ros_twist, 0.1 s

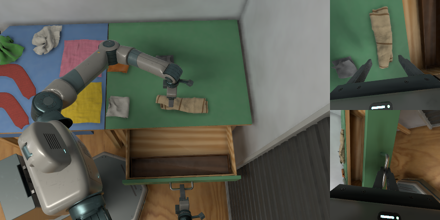R 451 -245 727, 35 71 -61, -26 -55 -79, 12. L 611 187 944, 0 -1 -100, -52 -85 0, 100. Base. Camera 298 -313 2357, 16 30 -94, 88 -47 1

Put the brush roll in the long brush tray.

right_twist: {linear: {x: 0.000, y: 0.000, z: 0.000}, angular: {x: 0.00, y: 0.00, z: 0.00}}
right_gripper: {position: 0.006}
left_twist: {linear: {x: 0.000, y: 0.000, z: 0.000}, angular: {x: 0.00, y: 0.00, z: 0.00}}
left_gripper: {position: 0.100}
cmd_vel: {linear: {x: 0.000, y: 0.000}, angular: {z: 0.00}}
